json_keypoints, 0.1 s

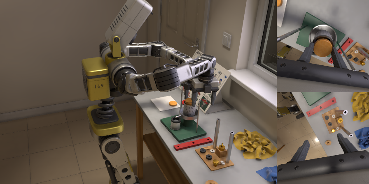R 370 -335 322, 0 0 -100, 98 -18 0, 80. L 442 -81 188, 0 0 -100, 34 -94 0, 50. Base. Camera -305 -1435 1074, 27 83 -48, 95 -31 -1
{"right": {"points": [369.9, -334.7, 441.7, 320.7, -325.5, 321.6, 419.5, -343.8, 321.8]}, "left": {"points": [442.2, -80.6, 307.8, 453.6, -114.2, 187.9, 429.8, -48.1, 187.7]}, "base": [0.0, 0.0, 0.000]}

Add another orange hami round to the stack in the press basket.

{"right": {"points": [369.6, -334.7, 441.9, 320.5, -325.5, 321.8, 419.3, -343.8, 322.0]}, "left": {"points": [442.4, -80.8, 303.3, 453.8, -113.9, 183.5, 430.5, -48.9, 183.2]}}
